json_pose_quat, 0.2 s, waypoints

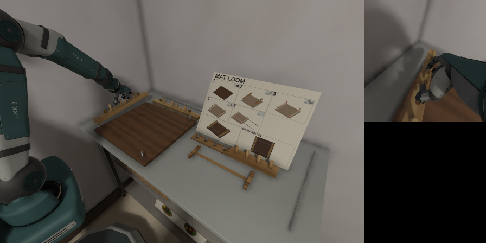R 503 351 106, -9 34 -94, 99 16 -4, 25, tips 15 20 107, 21 74 108, 6 45 63. Base. Camera 194 -486 526, 55 61 -57, 73 -69 -4
{"arm": {"position": [0.503, 0.351, 0.106], "rotation": [0.148, -0.641, -0.746, -0.102], "gripper": 0.025, "thumb": [0.015, 0.020, 0.107], "index": [0.021, 0.074, 0.108], "middle": [0.006, 0.045, 0.063]}, "base": [0.000, 0.000, 0.000]}

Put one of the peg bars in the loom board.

{"arm": {"position": [0.503, 0.351, 0.107], "rotation": [0.150, -0.642, -0.744, -0.105], "gripper": 0.010, "thumb": [0.019, 0.043, 0.098], "index": [0.021, 0.051, 0.097]}}
